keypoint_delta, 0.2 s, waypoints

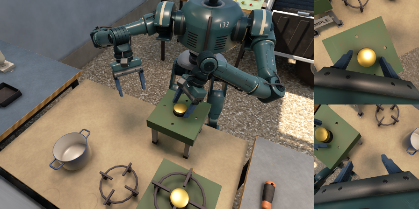R -108 551 579, 16 92 -35, -91 0 -41, 84. L 86 593 520, -37 92 -17, -42 0 91, 80. Base. Camera 803, -1 74 67, 100 2 0

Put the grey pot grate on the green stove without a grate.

R495510466462497468529499515 L506473502500499501500499501 B500500500
